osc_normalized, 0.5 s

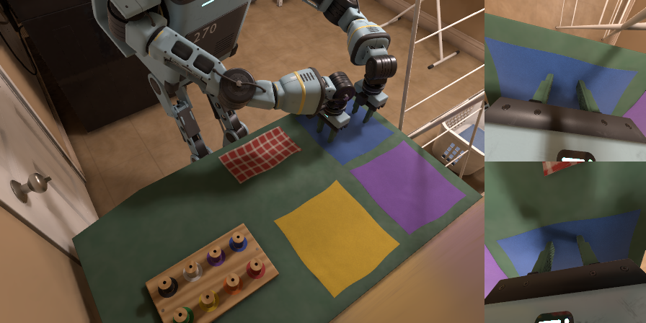R 519 101 813, 1 1 -100, -98 21 0, 44. L 557 266 813, 1 0 -100, 97 -23 1, 45. Base. Camera 806 -610 1645, -40 42 -81, 72 70 0

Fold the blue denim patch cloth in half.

[-0.002, -0.001, -0.018, 0.002, 0.003, 0.003, 0.32, -0.001, 0.001, -0.017, 0.000, 0.000, 0.000, 0.33, 0.000, 0.000, 0.000]
